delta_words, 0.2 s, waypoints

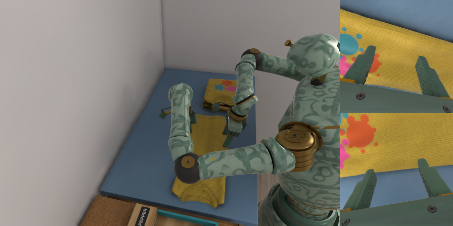R 208 729 730, -21 98 4, 16 0 99, 63. L 56 727 749, 16 99 -3, 18 0 98, 62. Base. Camera 1614, -2 63 78, 100 3 0

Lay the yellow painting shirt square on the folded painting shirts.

R left 2 down 4 near 14 cw 4 tipleft 1 L right 2 down 4 near 1 cw 3 open 3 B500500500
